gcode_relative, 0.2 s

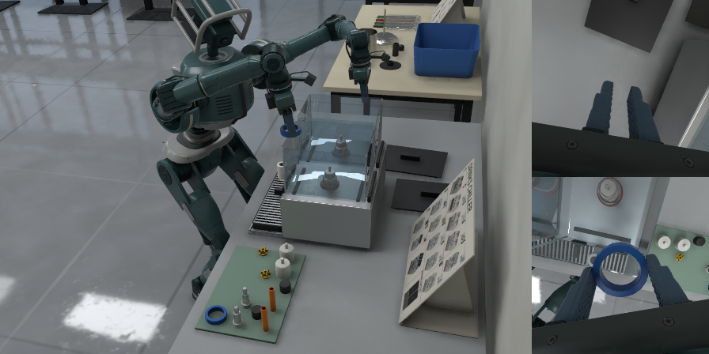R 529 -172 378, 11 12 -99, 79 -61 1, 56. L 432 329 244, 13 4 -99, 49 -87 3, 18. Base. Camera 1504 -1229 1158, -60 58 -55, 73 68 -7

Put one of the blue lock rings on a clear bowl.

T1 G91 G1 X0.0 Y0.0 Z0.0 A0.0 B0.0 C0.0 S46.0
M100 (base) 9.6 -20.4 5.2
